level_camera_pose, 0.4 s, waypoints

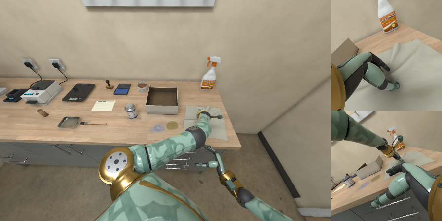R 157 522 182, -87 26 41, 43 0 90, 81, tips 13 -10 103, 18 87 105, 3 89 105. L 249 590 441, 36 93 8, 16 2 -99, 27, tips 14 -7 104, 13 -56 106, 5 -37 63. Camera 602, 0 76 65, 100 0 0
R539630295413526541543500590081t500500500i500500500m500500500 L562647360536593508516502401027t500500500i500500500m500500500

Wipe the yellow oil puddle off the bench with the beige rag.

Rt500500501i500502500 L562649360536593507517501401022t499500500i501510500m500500501
